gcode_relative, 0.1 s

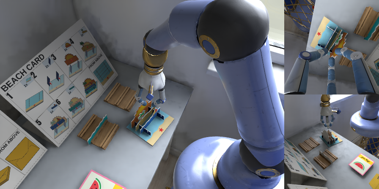R 431 -7 134, -4 11 -99, 99 14 -2, 22, tips 0 -19 146, 16 9 146, -16 9 147. Camera 112 352 796, 43 -43 -79, -71 -70 0

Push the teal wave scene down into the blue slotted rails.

G91 G1 X9.6 Y18.9 Z-2.4 A-0.7 B-0.3 C1.1 S24.9
